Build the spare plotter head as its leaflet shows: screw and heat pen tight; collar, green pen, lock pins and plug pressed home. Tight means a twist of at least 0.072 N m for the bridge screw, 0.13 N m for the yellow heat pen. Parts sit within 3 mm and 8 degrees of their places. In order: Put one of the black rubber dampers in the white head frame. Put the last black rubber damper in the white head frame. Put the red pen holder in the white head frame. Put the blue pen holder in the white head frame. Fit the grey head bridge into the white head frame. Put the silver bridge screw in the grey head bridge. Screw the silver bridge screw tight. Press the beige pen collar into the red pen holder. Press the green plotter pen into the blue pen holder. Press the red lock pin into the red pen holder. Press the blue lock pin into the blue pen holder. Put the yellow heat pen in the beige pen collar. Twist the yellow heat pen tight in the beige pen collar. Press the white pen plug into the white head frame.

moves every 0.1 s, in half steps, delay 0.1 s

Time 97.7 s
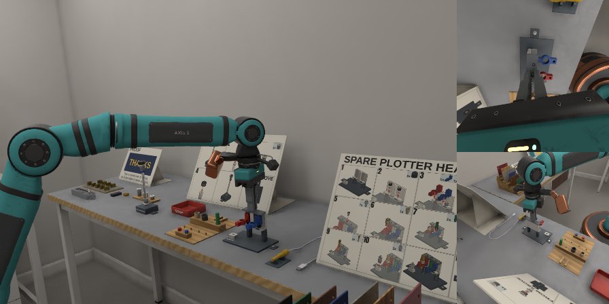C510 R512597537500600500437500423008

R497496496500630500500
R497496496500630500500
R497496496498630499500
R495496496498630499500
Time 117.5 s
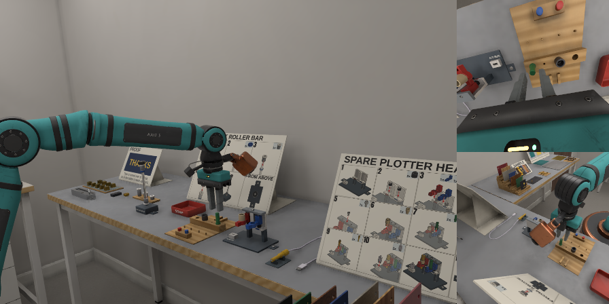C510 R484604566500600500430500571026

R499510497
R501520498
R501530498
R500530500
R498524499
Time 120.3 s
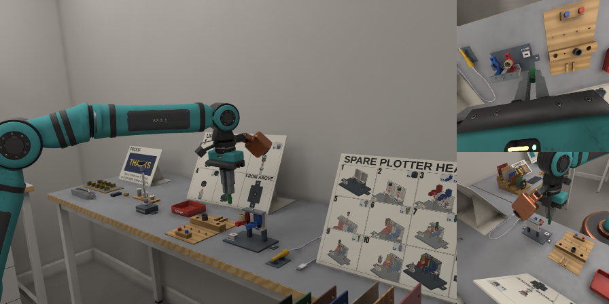C510 R499586546501600501430500571012

R559498415
R550502429
R543508439499500497500
R532518453
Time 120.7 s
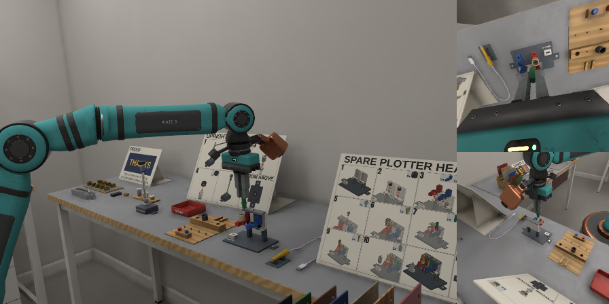C510 R507586534501600502430499571012

R520526468
R511528483
R503524493
R499516497
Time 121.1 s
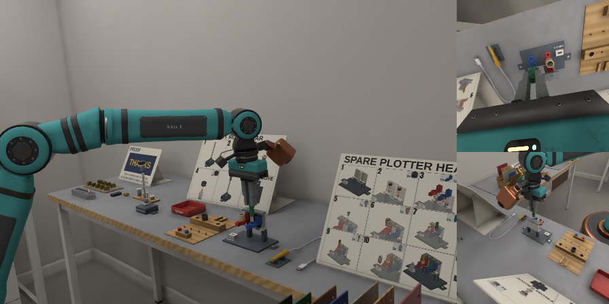C510 R511591528502600501430500571012

R498510499
R497504501
hold
R497500501
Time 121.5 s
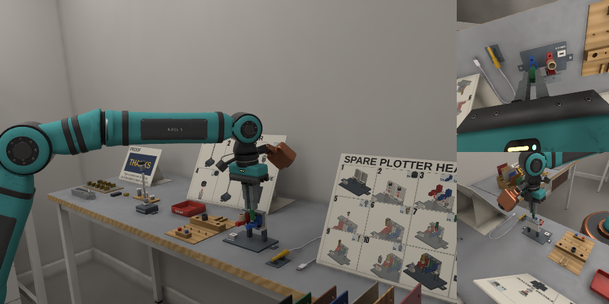C510 R511593528502600501430500571012

hold
hold
hold
R497500501
R497502501
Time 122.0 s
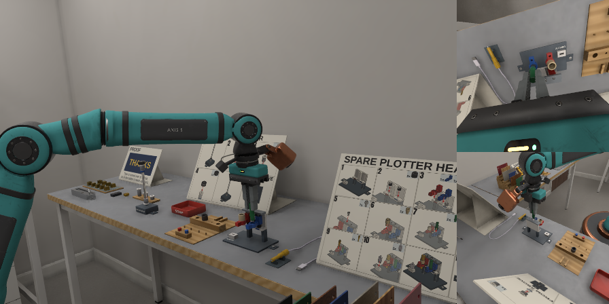C510 R511593528502600501430500571012

R497504501
R497504501
R497504501
R497508501
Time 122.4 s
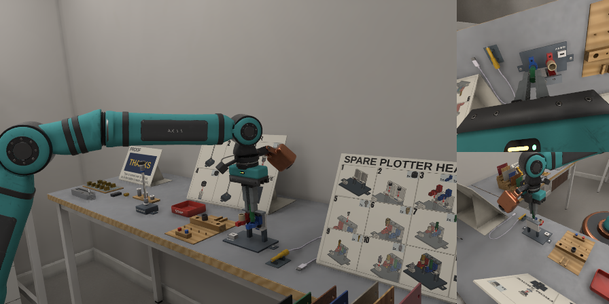C510 R511594528502600501430500571012

R497514501
R497518501
R497514501
hold
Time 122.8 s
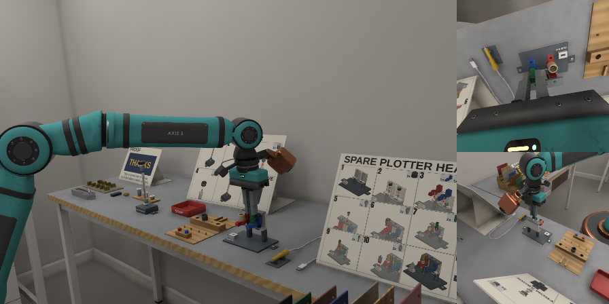C510 R511597528502600501430500571012

hold
hold
R498500499
R498502499
R498506499
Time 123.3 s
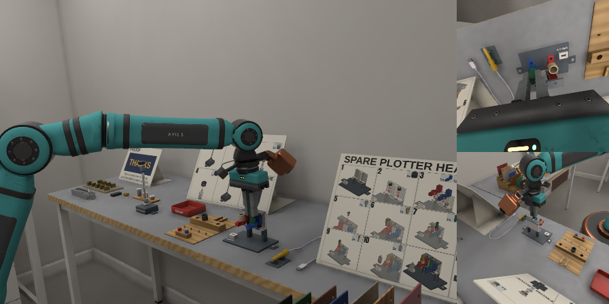C510 R511598528502600501430501571012

R497506501
R497504501
R497504501
hold
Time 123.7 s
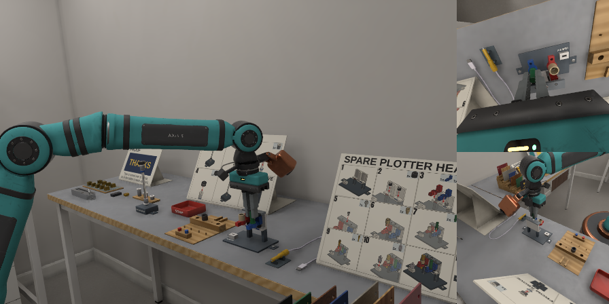C510 R511599528502600501430501571012

R496504500
hold
hold
R498502499
R498500499
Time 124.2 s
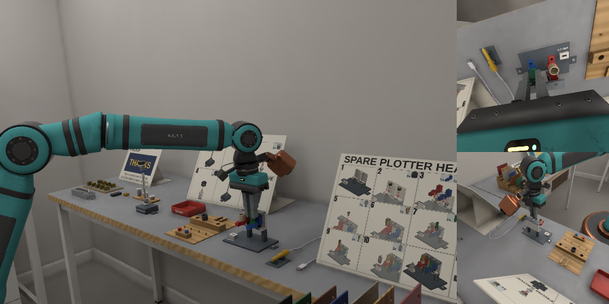C510 R511599528503600502430501571012

R498496499
R496494498
R496492500
R496490500
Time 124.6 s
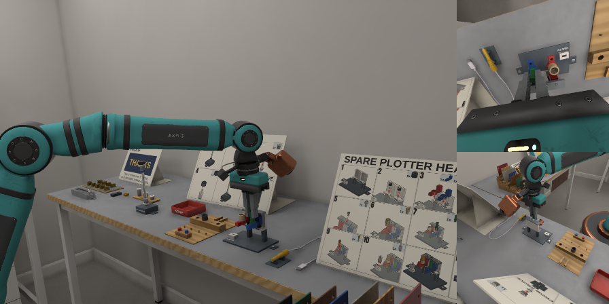C510 R511599528502600501430500571012

hold
R498492499
hold
hold
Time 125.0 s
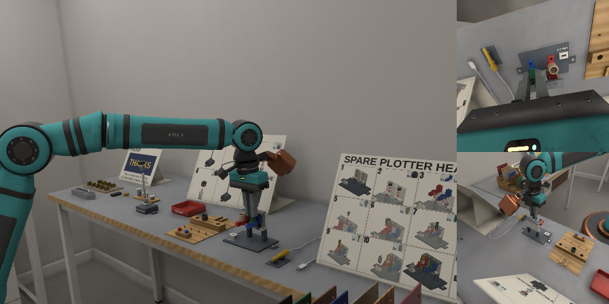C510 R511598528502600501430501571012

hold
R496498500
R496500500
R496504500
R498506499
R498504499
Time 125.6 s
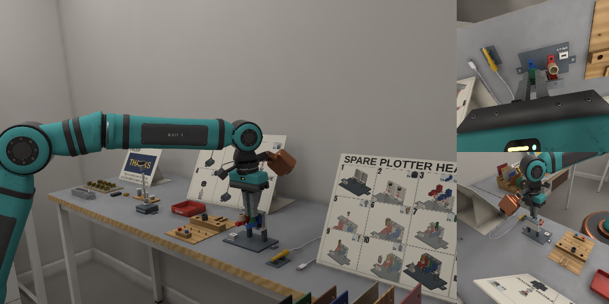C510 R511599528502600502430501571012

hold
hold
R496498500499500502515
R496498500499500502510
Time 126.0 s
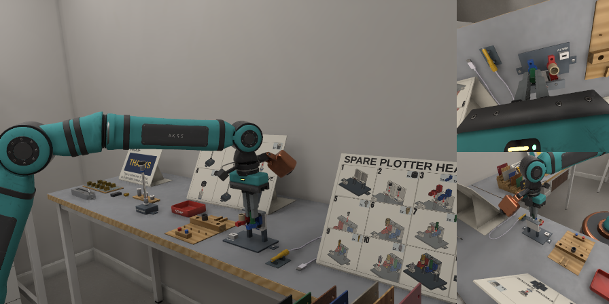C510 R511599528502600502430500571012

hold
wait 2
R498494499
R498488499
R497472501
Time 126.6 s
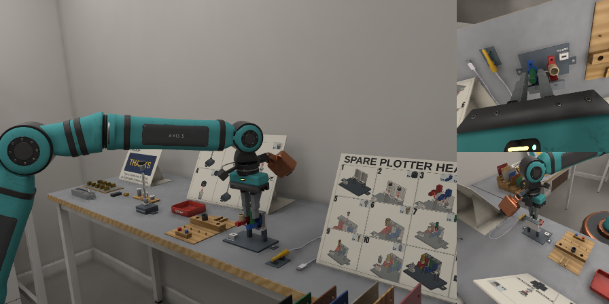C510 R511599528501600501430500571022

R493454505
R466446519
R433454537
R401470552
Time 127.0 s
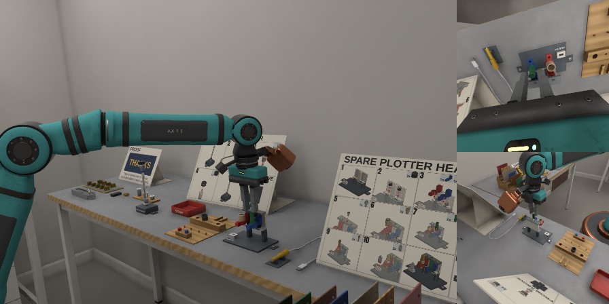C510 R510593529501600501430500571022

R384484560
R377494565
R376496564499500502500
R376496567
